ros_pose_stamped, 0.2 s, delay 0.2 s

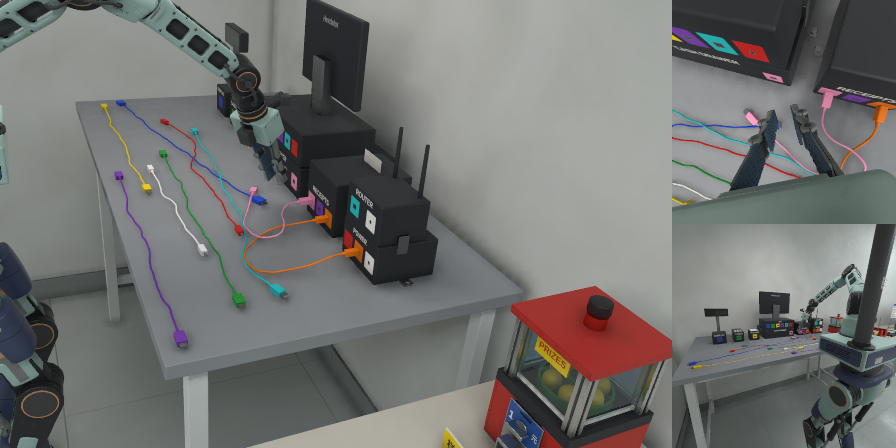R 654 -105 937, 37 21 -90, 51 -86 0, 26. Base. Camera 154 -1439 1547, 40 79 -46, 91 -41 8
pose: {position: {x: 0.6545, y: -0.1052, z: 0.9372}, orientation: {x: -0.942, y: -0.256, z: -0.212, w: 0.055}}
gripper: {position: 0.0260}
base: {forward: 0.0000, left: 0.0000, turn_left: 0.000}

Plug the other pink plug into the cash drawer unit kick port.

pose: {position: {x: 0.6394, y: -0.0657, z: 0.9355}, orientation: {x: -0.892, y: -0.396, z: -0.201, w: 0.086}}
base: {forward: 0.0002, left: 0.0000, turn_left: 0.000}
